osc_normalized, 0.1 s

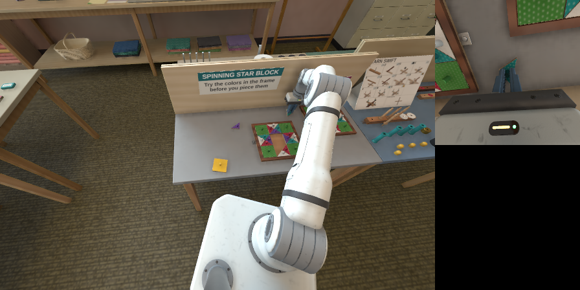R 770 -72 22, 0 0 -100, -31 95 0, 9. Base. Camera -9 168 736, 52 14 -84, 25 -97 0

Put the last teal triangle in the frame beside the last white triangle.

[0.000, 0.000, 0.081, 0.000, 0.000, 0.000, 1.00, 0.000, 0.000, 0.000]
